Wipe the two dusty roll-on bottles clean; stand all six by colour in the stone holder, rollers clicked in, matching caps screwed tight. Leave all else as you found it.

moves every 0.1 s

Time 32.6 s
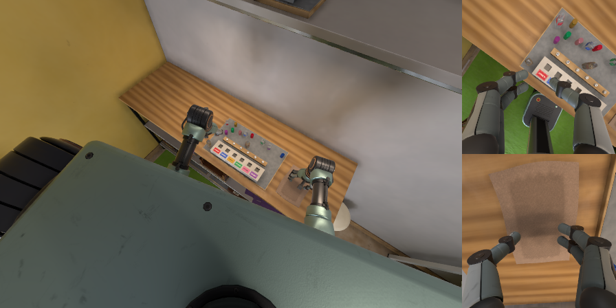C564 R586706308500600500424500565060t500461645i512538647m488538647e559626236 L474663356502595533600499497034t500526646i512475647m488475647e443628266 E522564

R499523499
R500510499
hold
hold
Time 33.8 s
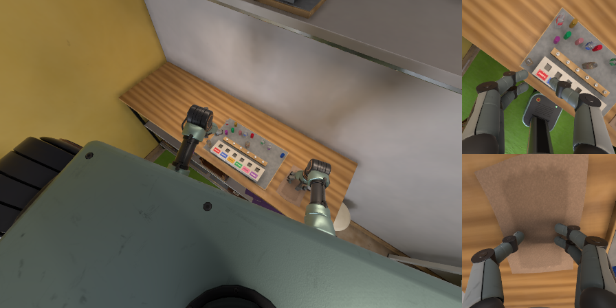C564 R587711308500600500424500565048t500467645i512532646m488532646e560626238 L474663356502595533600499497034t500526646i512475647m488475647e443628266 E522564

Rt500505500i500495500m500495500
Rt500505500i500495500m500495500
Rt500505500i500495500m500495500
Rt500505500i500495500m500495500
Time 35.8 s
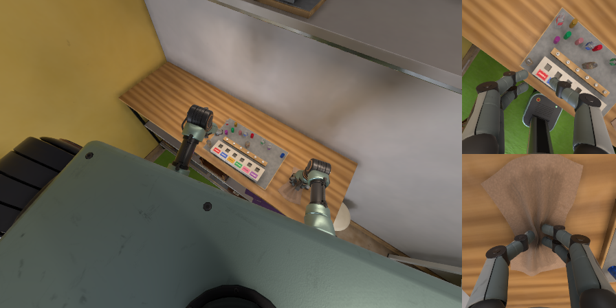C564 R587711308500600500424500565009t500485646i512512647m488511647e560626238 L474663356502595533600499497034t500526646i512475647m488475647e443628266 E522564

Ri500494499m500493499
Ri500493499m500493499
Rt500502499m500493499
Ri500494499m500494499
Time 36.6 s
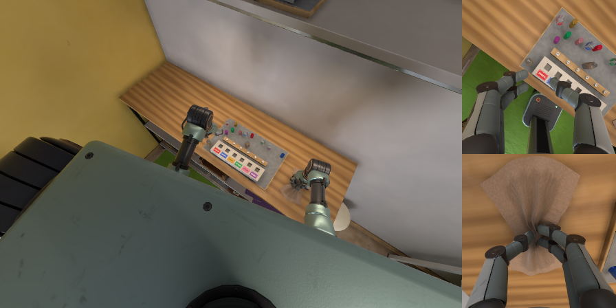C564 R587711308500600500424500565002t500486645i512505646m488504646e560626238 L474663356502595533600499497034t500526646i512475647m488475647e443628266 E522564

Rt500531482
Ri500478488
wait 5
R499501498
R499491498
R499479499
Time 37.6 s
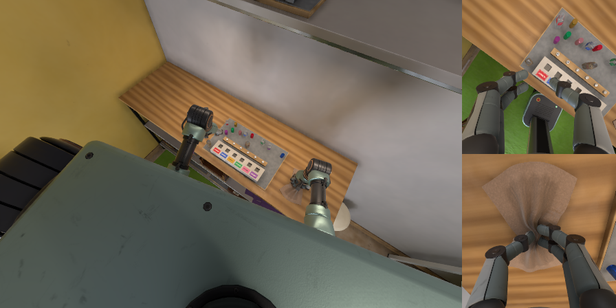C564 R586710307500600500424500565001t500486645i512505646m488504646e560626237 L474663356502595532600499497034t500526646i512475647m488475647e443628265 E522564

R500464500
R499454499
R499450499
R499449501500501501500
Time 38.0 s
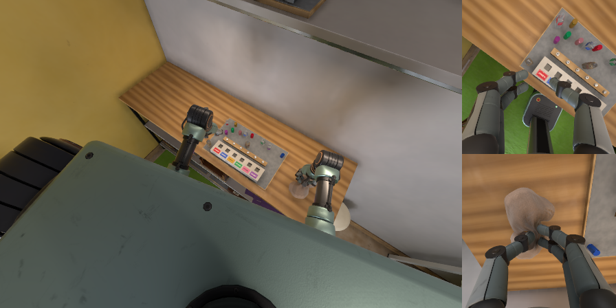C564 R586689308500600500424500565001t500486645i512505646m488504646e558627234 L474663356502595533600499497034t500526646i512475647m488475647e443628266 E522564

R496449506501505504500
R493451513502511507500
R488458521503518512500
R484463530503524517500
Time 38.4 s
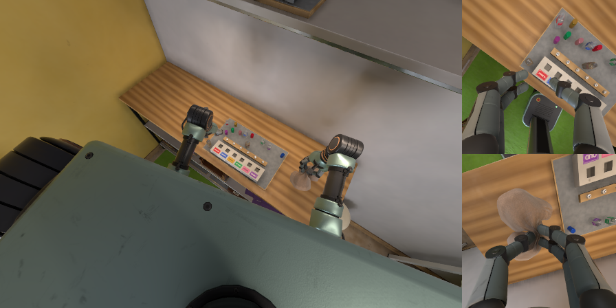C564 R583670313490599504435490576001t500487645i512505646m488504646e560626238 L474663356502595533600499497034t500526646i512475647m488475647e443628266 E522564

R481471535502527521500
R479474538500529524500m500477487
R478477538498529525500
R478477538497529526500
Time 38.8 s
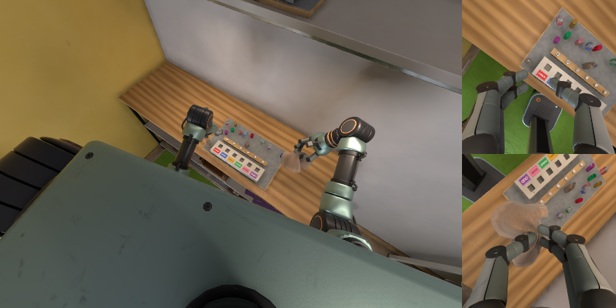C564 R572657332458590516483475595001t500487645i512505646m488505646e567621249 L474663356502595532600499497034t500526646i512475647m488475647e443628265 E522564

R478478538494528527500
R478478538492526528500
R479479536491523527500
R482482531491519524500
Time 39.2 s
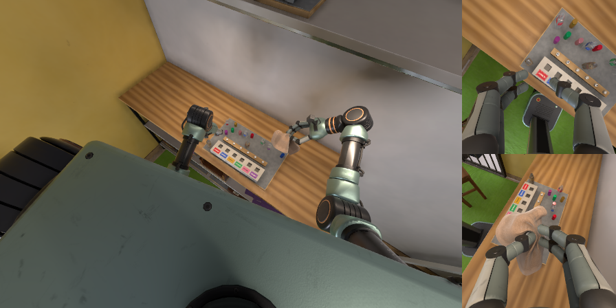C564 R563647348434571525525490596001t500487644i512505646m488505646e572615259 L474663356502595532600499497034t500526646i512475647m488475647e443628265 E522564

R486487523493514518500
R491492514495509512500
R496497505
R499499501500502502500
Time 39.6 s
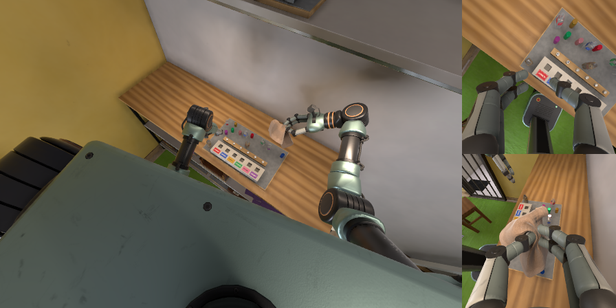C564 R559644354427562529537500593001t500487644i512505646m488505646e573612263 L474663356502595532600499497034t500526646i512475647m488475647e443628265 E522564

hold
hold
hold
B500500497
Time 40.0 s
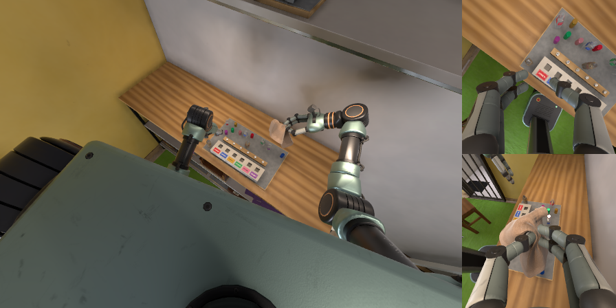C564 R559644354427561529537500593001t500488644i512505646m488505646e573612263 L474663356502595532600499497034t500526646i512475647m488475647e443628265 E522564

B500500488
B500500475
B500500461
B500500450
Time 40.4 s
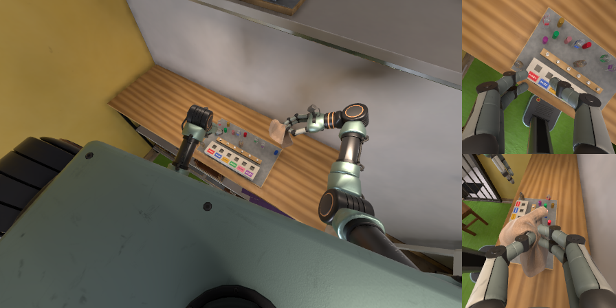C564 R559644354427562529537500593001t500488644i512505646m488505647e572612264 L474663356502595532600499497034t500526646i512475647m488475647e442628264 E522564

B500500439
B500500432
B500500425
B500500424
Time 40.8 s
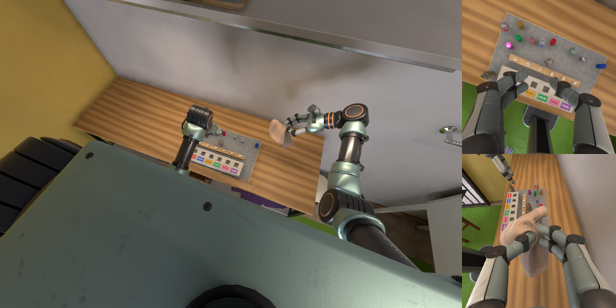C564 R559644354427562529537500593000t500488644i512506646m488505647e572612265 L474663356502595532600499497034t500526646i512475647m488475647e442628264 E522564

B500500425
B500500426
B500500431
Rt500528484 B500500438
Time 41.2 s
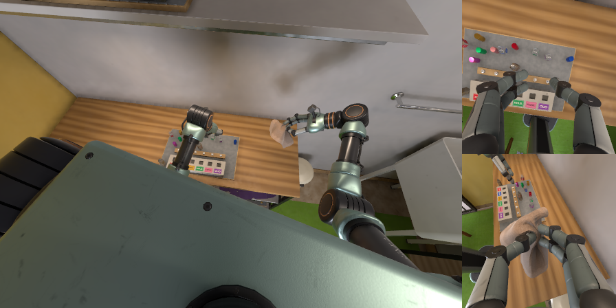C564 R559644354427561529537500593000t500488644i512506646m488506647e572612264 L474663356502595532600499497034t500526646i512475647m488475647e442628264 E522564

B500500447
B500500458
B500500471
B500500484
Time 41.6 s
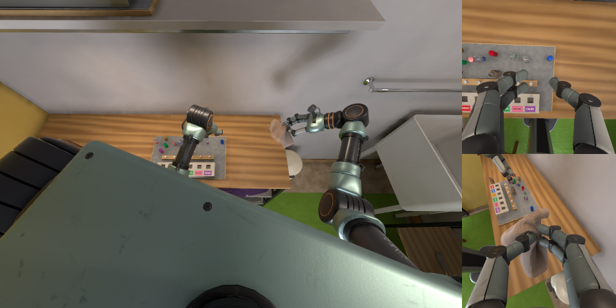C564 R559644354427561529537500593000t500488644i512506646m488506647e572612263 L474663356502595532600499497034t500526646i512475647m488475647e443628265 E522564

hold
hold
hold
hold
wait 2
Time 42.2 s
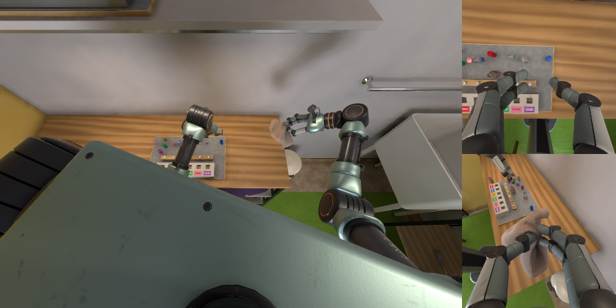C564 R559644354427562529537500593000t500488644i512506646m488506647e573612263 L474663356502595532600499497034t500526646i512475647m488475647e443628265 E522564

hold
L492505499498502501500
L484510499497505502500
L475517500495508503500
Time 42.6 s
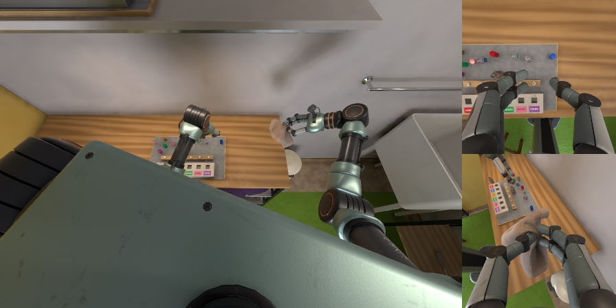C564 R559644354427561529537500593000t500488644i512506646m488506647e573612263 L470665356502595530600500494034t500526646i512475647m488475647e439628267 E522564

L467522499492511503500
L462525499491513503500
L460526499491514503500
L460526499491514503500
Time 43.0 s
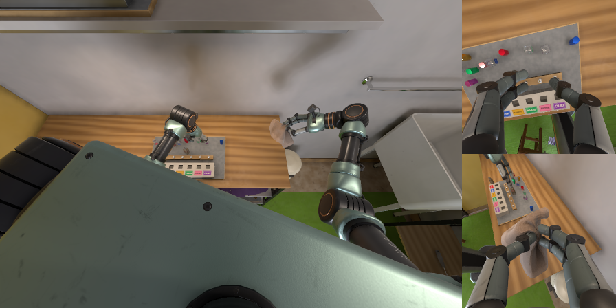C564 R559644354427562529537500593000t500488644i512506646m488506647e573612263 L453677355501599516596503473034t500526646i512475647m488475647e422624273 E522564

L460526499491514503500
L461525499491513502500
L463525500491513501500
L471524500493510501500
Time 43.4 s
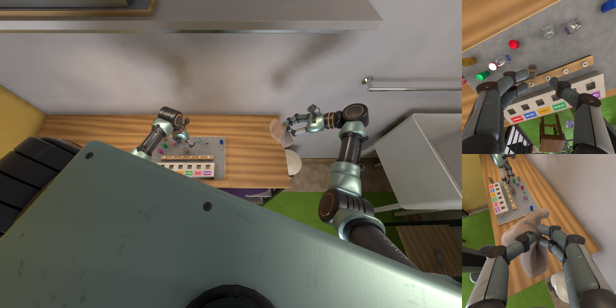C564 R559644354427562529537500593000t500488644i512506646m488506647e573612263 L437687355501600503589501455034t500526646i512475647m488475647e411619278 E522564

L482521499496506501500
L492513498498503501500
hold
hold
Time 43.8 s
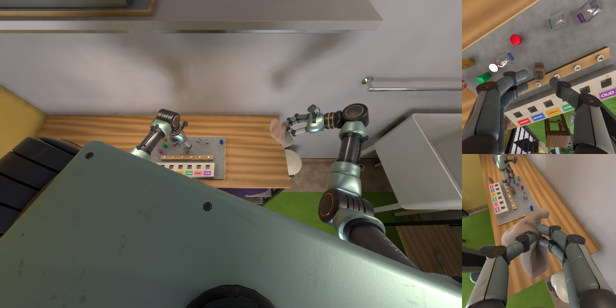C564 R559644354427562529537500593000t500488644i512506646m488506647e573612263 L434692355500600500587500451034t500526646i512475647m488475647e411618280 E522564

hold
hold
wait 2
L501511500500498500500
L501521500500496499500
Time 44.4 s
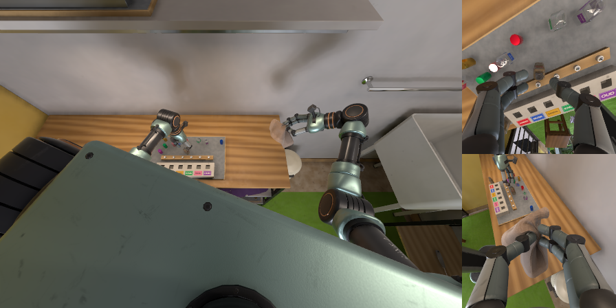C564 R559644354427562529537500593000t500488644i512506646m488506647e573612263 L434693355500600500588500452034t500526646i512475647m488475647e412619280 E522564

L501523500
L500519499501499500500
L500512499
hold
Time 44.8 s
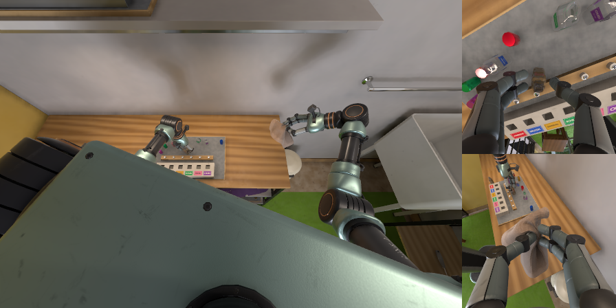C564 R559644354427562529537500593000t500488644i512506646m488506647e573612263 L434701355500600500589500455034t500526646i512475647m488475647e416620281 E522564

hold
hold
Lt500494500i500505500m500505500
hold
Lt500494500i500505500m500505500
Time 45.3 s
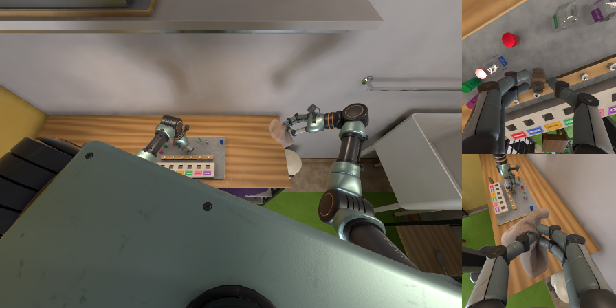C564 R559644354427562529537500593000t500488644i512506646m488506647e573612263 L434701355500600500589500455027t500522646i512478647m488478647e416620281 E522564

Lt500494500i500505500m500505500
Lt500494500i500505500m500505500
Lt500494500i500505500m500505500
Lt500500499i500505500m500500499
